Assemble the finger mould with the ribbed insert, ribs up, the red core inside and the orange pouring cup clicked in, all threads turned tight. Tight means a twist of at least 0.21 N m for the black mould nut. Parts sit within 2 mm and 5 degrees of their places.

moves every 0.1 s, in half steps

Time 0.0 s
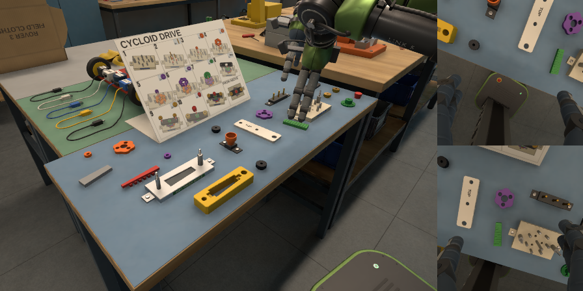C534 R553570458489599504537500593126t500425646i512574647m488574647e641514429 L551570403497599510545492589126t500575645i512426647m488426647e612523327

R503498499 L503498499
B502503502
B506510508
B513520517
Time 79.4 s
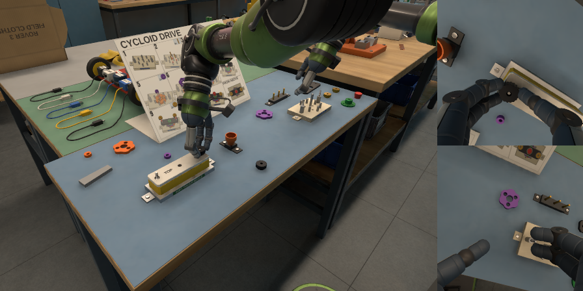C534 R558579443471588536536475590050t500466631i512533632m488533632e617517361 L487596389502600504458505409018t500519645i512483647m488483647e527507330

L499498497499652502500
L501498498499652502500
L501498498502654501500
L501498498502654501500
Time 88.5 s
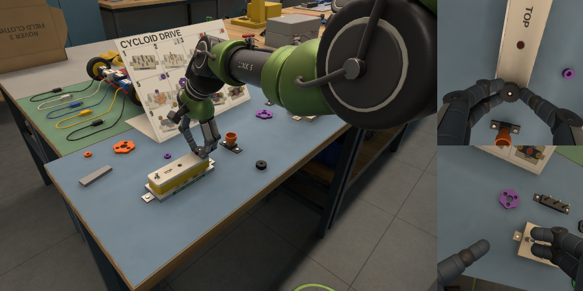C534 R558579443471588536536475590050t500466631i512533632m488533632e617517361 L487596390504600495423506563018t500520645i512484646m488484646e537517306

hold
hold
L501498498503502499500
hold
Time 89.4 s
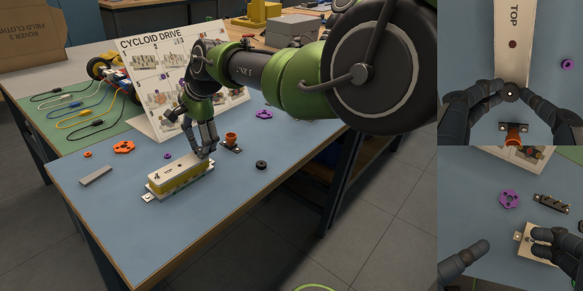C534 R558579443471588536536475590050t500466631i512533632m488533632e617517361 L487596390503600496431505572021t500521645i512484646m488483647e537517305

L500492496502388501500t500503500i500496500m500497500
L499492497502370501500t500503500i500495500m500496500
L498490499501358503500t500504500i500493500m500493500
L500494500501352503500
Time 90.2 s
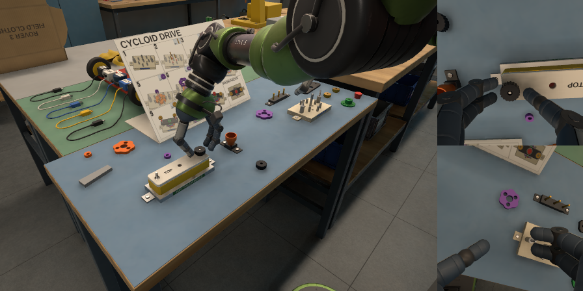C534 R558579443471588536536475590050t500466631i512533632m488533632e617517361 L487595389503600504424505435035t500527646i512475646m488475647e531511323

L502498496498350499500
L502496496498350499500
L502496496498350499500
L502496496498350499500
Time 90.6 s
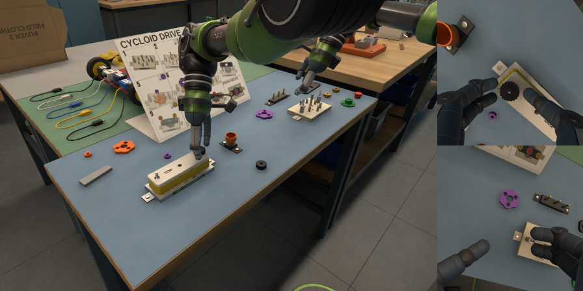C534 R558579443471588536536475590050t500466631i512533632m488533632e617517361 L488595389500600505498505400035t500527646i512475646m488475647e524505333

L502498496498350499500
L502498496498350499500
L502498496500350500500
L503498499501350498500
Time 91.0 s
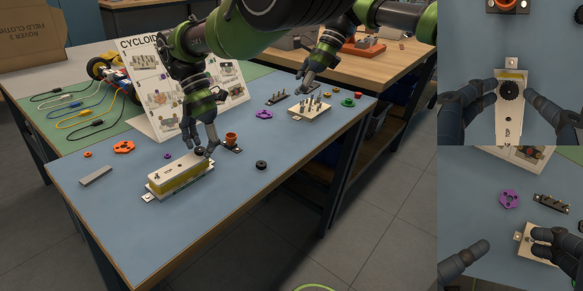C534 R558579443471588536536475590050t500466631i512533632m488533632e617517361 L488595389496600503573505432035t500527646i512475646m488475647e519503332

L503498499501348498500
L503498499501348498500
L503498499501348498500
L503498499501350498500
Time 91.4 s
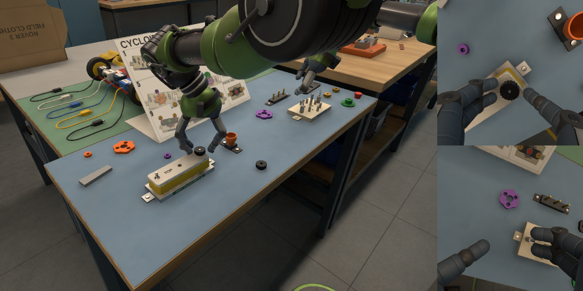C534 R558579443471588536536475590050t500466631i512533632m488533632e617517361 L488595390495600499599505510035t500527646i512475646m488475647e521509323

L503498499501350498500
L501498498503350499500
L501500498502350501500
L501500498502350501500
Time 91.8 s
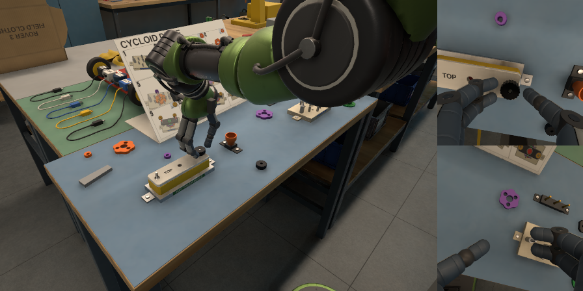C534 R558579443471588536536475590050t500466631i512533632m488533632e617517361 L488595390497600495558505581035t500527646i512475646m488475647e529514311

L501502498502354501500
L500504500502364501500
L499506502504378502500
L501504503504416502500
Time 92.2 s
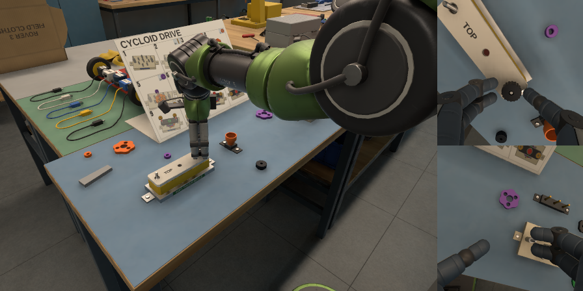C534 R558579443471588536536475590050t500466631i512533632m488533632e617517361 L487596389501600494484506599035t500527646i512475646m488475647e535517305

L501500503504454502500
hold
hold
hold
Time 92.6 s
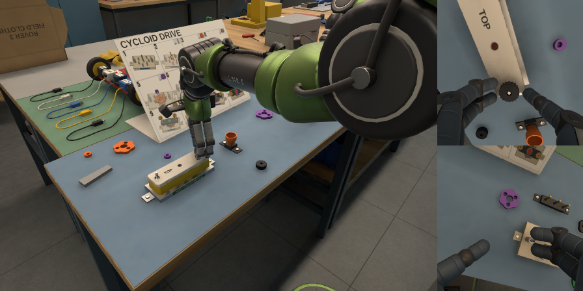C534 R558579443471588536536475590050t500466631i512533632m488533632e617517361 L487596390501600496464504593035t500527646i512475646m488475647e536517304

hold
Lt500494500i500504501m500505500
hold
Lt500494500i500505500m500505500
Lt500494500i500506500m500506500
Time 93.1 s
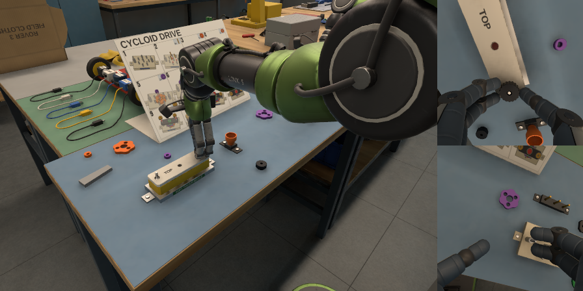C534 R558579443471588536536475590050t500466631i512533632m488533632e617517361 L487596390501600496464504593024t500521646i512479647m488480647e536517304

Lt500499500i500506500m500505500
Li500506500m500506500
Lt500495498i500503499m500503499
L501500498t500489496i500505497m500505497
Lt500484494i500508496m500508496
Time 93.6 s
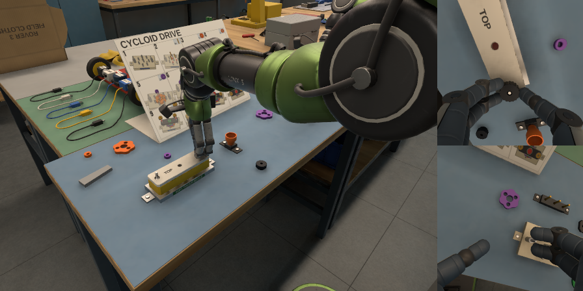C534 R558579443471588536536475590050t500466631i512533632m488533632e617517361 L487596390501600496465504593020t500519645i512483647m488483646e536517304

Li500509496m500509496
L502498496500520500500
L503498495500556500500
L503498495500592500500m500509497
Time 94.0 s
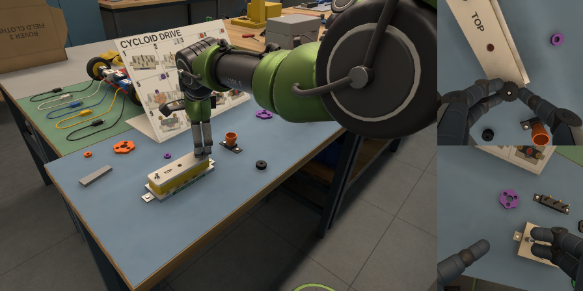C534 R558579443471588536536475590050t500466631i512533632m488533632e617517361 L488596390501600495480505598019t500519645i512483646m488483646e536517305

L505500496500620500500
L505500496500638500500
L505500496501648498500
L504498497501654498500
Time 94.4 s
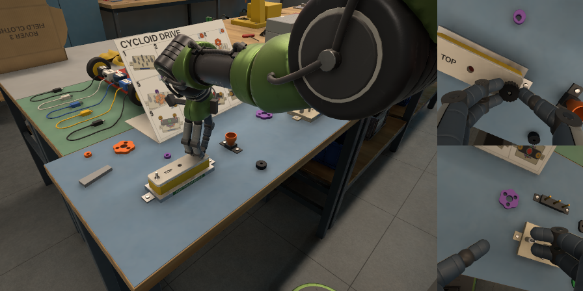C534 R558579443471588536536475590050t500466631i512533632m488533632e617517361 L488596390497600495552506585018t500519645i512483646m488484646e531515309

L502498496501654498500
L502498496501654498500
L503498495499652497500
L503498495499652497500
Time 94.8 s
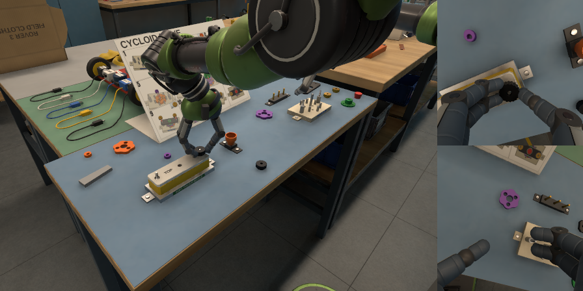C534 R558579443471588536536475590050t500466631i512533632m488533632e617517361 L488596389494600500598506517018t500518645i512483646m488484646e523510320

L502498496499652497500
L502498496498652499500
L500498496498652499500
L502498496498652499500
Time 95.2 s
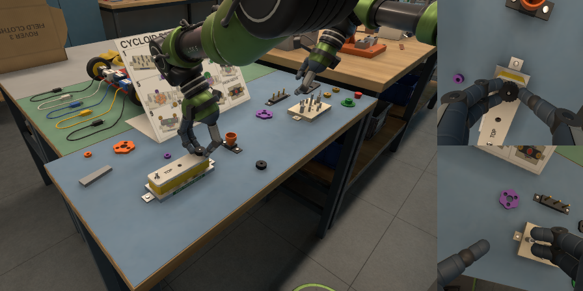C534 R558579443471588536536475590050t500466631i512533632m488533632e617517361 L488596389496600504577506437018t500518645i512482646m488483646e519504331

L500498496498652499500
L502498496497652501500
L501498498497652501500
L501498498497652501500
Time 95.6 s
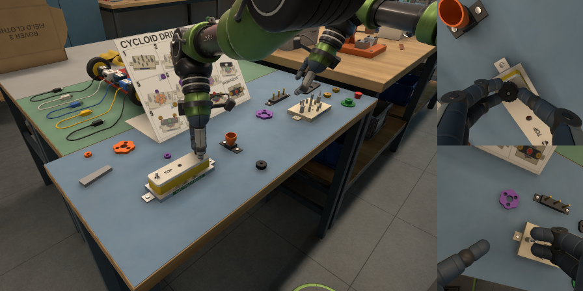C534 R558579443471588536536475590050t500466631i512533632m488533632e617517361 L487596389500600505503505400018t500518645i512482646m488483646e522503334

L501498498499654502500
L501498498499654502500
L501498498499654502500
L503498499499652502500
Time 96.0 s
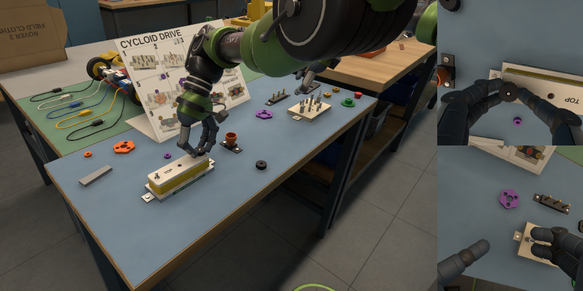C534 R558579443471588536536475590050t500466631i512533632m488533632e617517361 L487596389504600503427505432018t500518645i512482646m488483646e529509327

L503498499502652501500
L503498499502654501500
L503498499502654501500
L505500498504652502500
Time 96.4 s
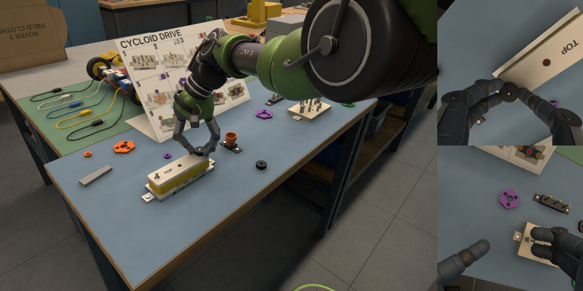C534 R558579443471588536536475590050t500466631i512533632m488533632e617517361 L487596390506600498401506510018t500518645i512483646m488483646e535514314

L505498498504642502500
L505498498504630502500
L503498499504606502500
L501498498504568500500
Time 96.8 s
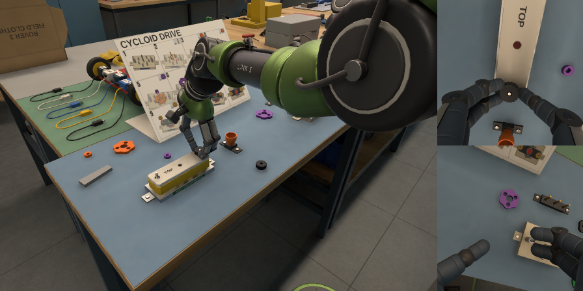C534 R558579443471588536536475590050t500466631i512533632m488533632e617517361 L487596390503600495431505572018t500519645i512484646m488483646e537517306

hold
hold
hold
hold
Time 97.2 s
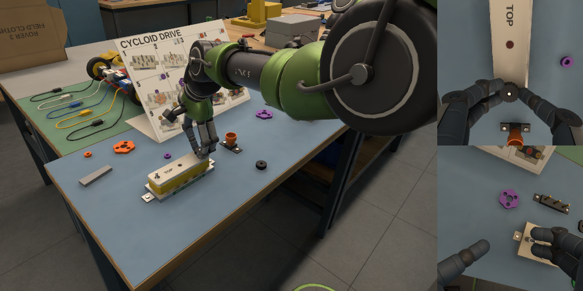C534 R558579443471588536536475590050t500466631i512533632m488533632e617517361 L487596390503600496437505578018t500519645i512484646m488483646e537517305

L502498496502494501500t500489497i500507498m500507498
L502498496502484501500t500496499i500503499m500503499
L502496496500452500500t500501500i500499500m500499500
L502496496501418498500t500502500i500498500m500498500
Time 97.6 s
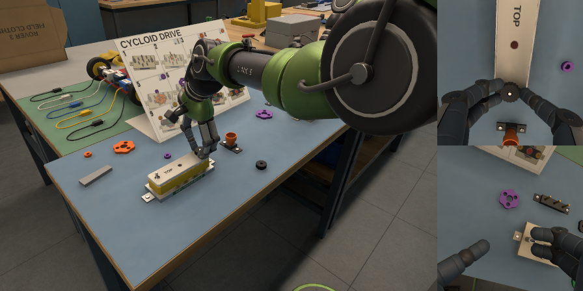C534 R558579443471588536536475590050t500466631i512533632m488533632e617517361 L487596390503600496427505569022t500521646i512483646m488482646e537517305

L502494496503386499500t500502500i500496500m500497500
L502492496502368501500t500503499i500495500m500496500
L499492497501358503500t500504499i500494500m500494500
L498492499501354503500
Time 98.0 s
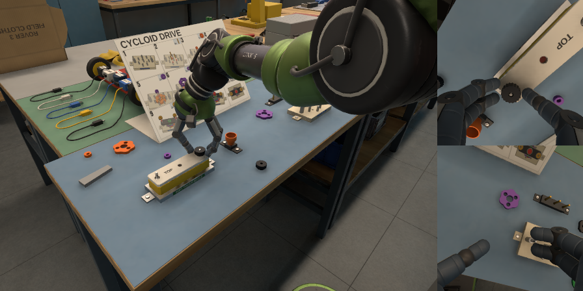C534 R558579443471588536536475590050t500466631i512533632m488533632e617517361 L488595389505600500400505503031t500526645i512477646m488477646e536515311

L498494499501352503500t500502500
L501496498499352502500
L501498498499352502500
L502498496498352499500t500499500
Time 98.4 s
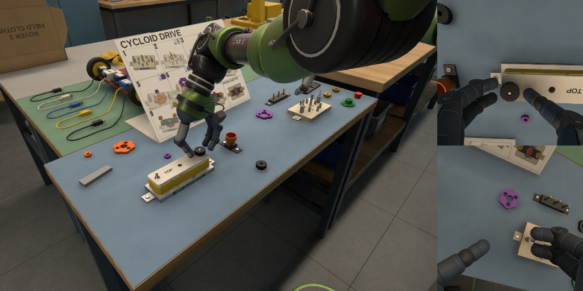C534 R558579443471588536536475590050t500466631i512533632m488533632e617517361 L488595389503600504430505428034t500527645i512476646m488475646e531511323

L502496496498352499500
L502496496498352499500
L502496496498352499500
L502498496498352499500
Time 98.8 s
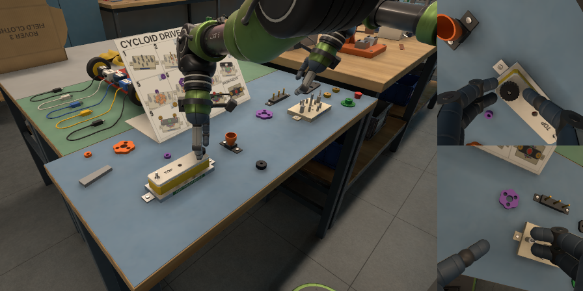C534 R558579443471588536536475590050t500466631i512533632m488533632e617517361 L488595389499600505506505400033t500526645i512476646m488475646e524505333

L502498496498352499500
L504498497498352499500
L502498496500352500500
L503496499501352498500
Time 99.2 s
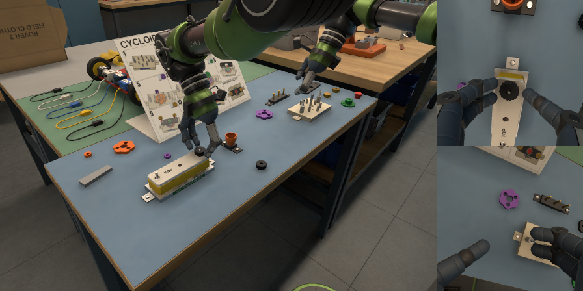C534 R558579443471588536536475590050t500466631i512533632m488533632e617517361 L488595389496600503578505437033t500526645i512476646m488475646e519503333

L503498499501352498500
L503498499501352498500
L503498499501352498500
L503498499501352498500
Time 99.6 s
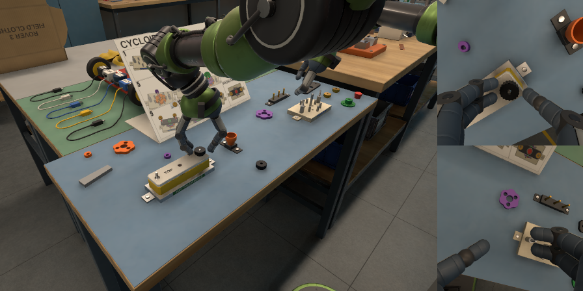C534 R558579443471588536536475590050t500466631i512533632m488533632e617517361 L488595390495600499599505515033t500526645i512476646m488475646e521508323

L501498498501352498500
L501500498501352498500
L501504498502352501500
L501506498502354501500
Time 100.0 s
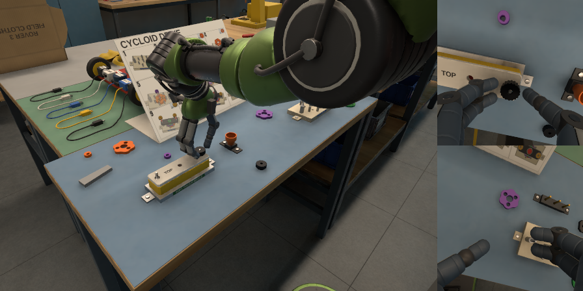C534 R558579443471588536536475590050t500466631i512533632m488533632e617517361 L488596390498600495555505583033t500526645i512476646m488475646e528514312

L502506501502382501500
L502502501504428502500
L502500501504468502500
L501500498502490501500
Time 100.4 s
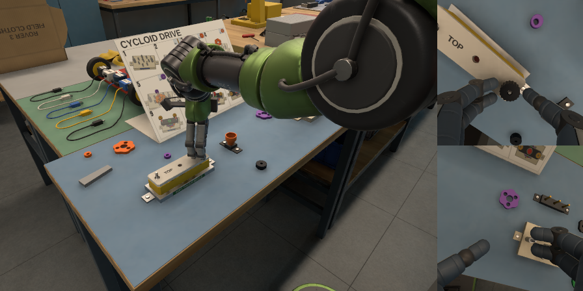C534 R558579443471588536536475590050t500466631i512533632m488533632e617517361 L488596390499600496516504599033t500526645i512476646m488475646e533516307

hold
hold
Lt500496500i500504500m500504500
hold
Lm500504500
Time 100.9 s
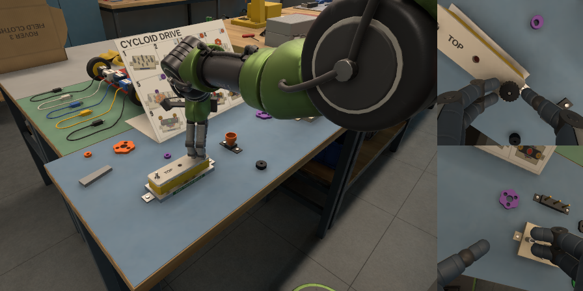C534 R558579443471588536536475590050t500466631i512533632m488533632e617517361 L488596390499600496515504599028t500523645i512478646m488478646e533516307

Lt500496500i500504500m500504500
Li500504500m500504500
Lt500496500m500504500
Lt500501500i500499500m500504500
Lt500499500i500500501m500501500
Lt500483493i500513495m500512495
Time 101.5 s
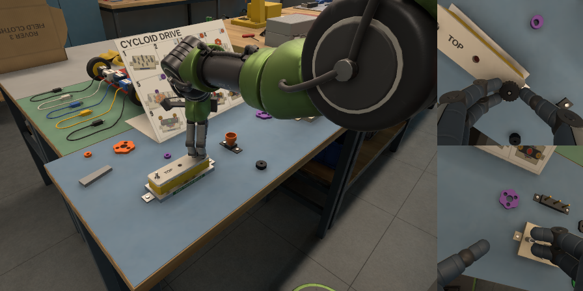C534 R558579443471588536536475590050t500466631i512533632m488533632e617517361 L488596390499600496516504599023t500521645i512480647m488482647e533516307

Lt500469484i500524490m500523490
L501500498500510500500m500522490
L502498496500552500500t500469483i500525489m500523489
L502498496500600500500t500467480i500528486m500526487
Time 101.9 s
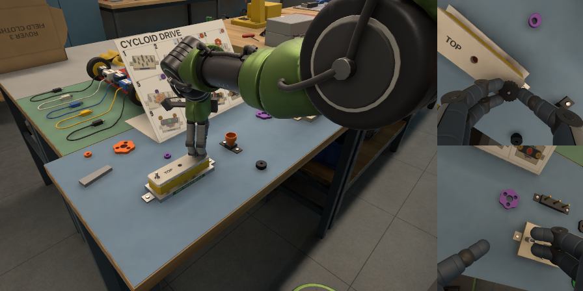C534 R558579443471588536536475590050t500466631i512533632m488533632e617517361 L488596390499600495523505597016t500517644i512483646m488485645e532516307

L502498496500636500500t500464477i500531484m500528485
L502498496500650500500
L500498496501654498500
L500496496501656498500
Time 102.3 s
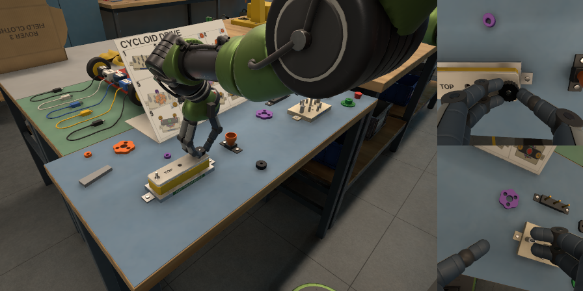C534 R558579443471588536536475590050t500466631i512533632m488533632e617517361 L488597390495600497584506554016t500517643i512483646m488486645e525512316

L500496496499656497500
L499496497499658497500
L499496497499656497500
L499496497499656497500
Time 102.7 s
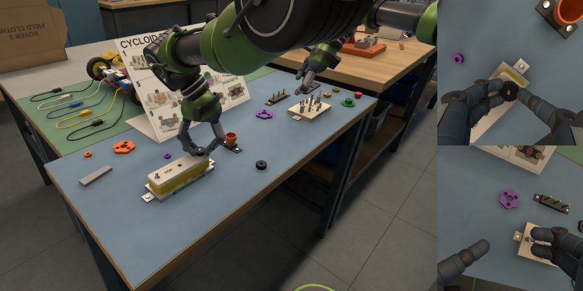C534 R558579443471588536536475590050t500466631i512533632m488533632e617517361 L488597389495600502595506470016t500517643i512483646m488486645e519506328

L501496498498656499500
L501496498498656499500
L501496498497650501500
L501496498496640500500
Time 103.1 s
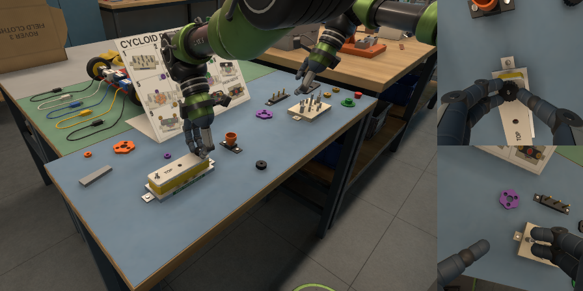C534 R558579443471588536536475590050t500466631i512533632m488533632e617517361 L487597389498600506540506408016t500517643i512483646m488486645e520503334

L503496499497626501500
L503496499497614501500
L504496497497602501500
L504496497497594501500
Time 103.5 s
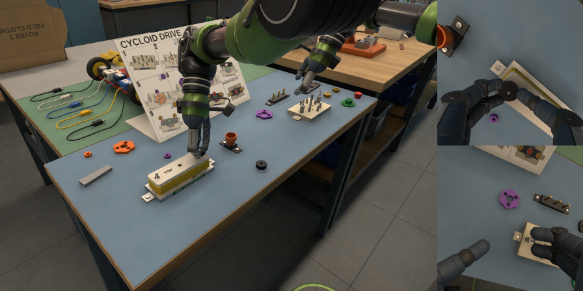C534 R558579443471588536536475590050t500466631i512533632m488533632e617517361 L487597389501600505475505403016t500517643i512483646m488486645e525505332

L504496497499584502500
L504496497499576502500
L505496496499566502500
L505496496499560502500
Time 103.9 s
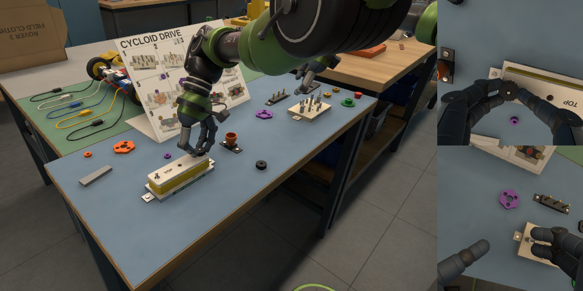C534 R558579443471588536536475590050t500466631i512533632m488533632e617516361 L487597390503600504437505423016t500517643i512482646m488486645e529509327

L505496496500554500500t500465479i500532483
L505496496500550500500
L505496496500544500500
L505496494499540502500
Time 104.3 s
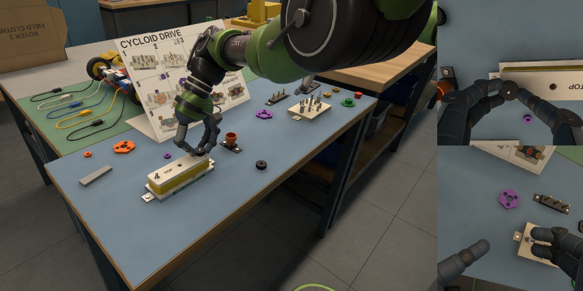C534 R558579443471588536536475590050t500466631i512533632m488533632e617516361 L487596390504600503418505443015t500517643i512482646m488486645e531511323

L505496494499536502500
L505496494499530502500
L505496494498522499500
hold
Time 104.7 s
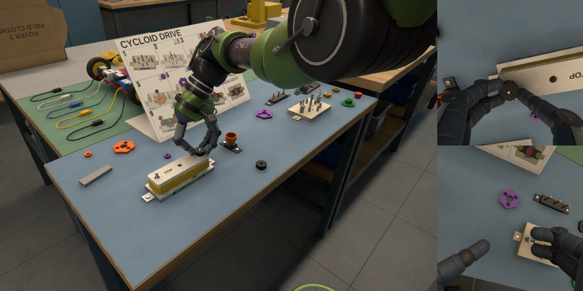C534 R558579443471588536536475590050t500466631i512533632m488533632e617516360 L487596390504600502410504457015t500517643i512482646m488486645e533512321

hold
L505498491500504500500
hold
hold
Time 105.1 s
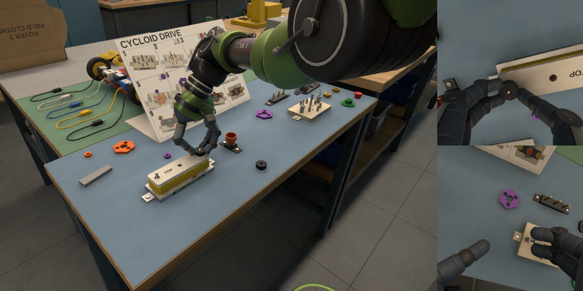C534 R558579443471588536536475590050t500466631i512533632m488533632e617516360 L487596390504600502409504459015t500517643i512482646m488487645e533512320

Lt500467481i500532484m500525487
Lt500483493i500516494m500513495
Lt500501500i500500501m500500501
Lt500501500i500499500m500499500
L505498491t500502500i500498500m500498500
